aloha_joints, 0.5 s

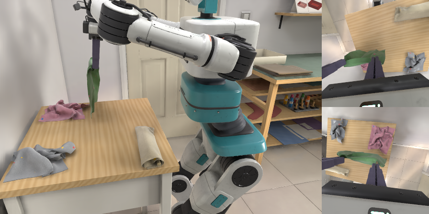R joints 100 47 -74 93 -78 101 41, 492 -213 1044, 10 19 -98, 17 -97 -17, 2. L joints 107 5 -81 79 98 -93 -96, 472 -68 1044, 15 -15 -98, -12 98 -17, 2. Torso joints 305. Base. Camera 292 841 1270, -7 -91 -41, -100 8 0
[1.865, 0.092, -1.411, 1.376, 1.716, -1.616, -1.684, 0.02, 1.750, 0.821, -1.285, 1.621, -1.366, 1.767, 0.708, 0.02, 0.305, 0.000, 0.000, 0.000]

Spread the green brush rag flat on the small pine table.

[1.776, 0.118, -1.440, 1.515, 1.709, -1.560, -1.580, 0.00, 1.658, 0.912, -1.305, 1.773, -1.356, 1.719, 0.758, 0.00, 0.304, 0.000, 0.000, 0.000]
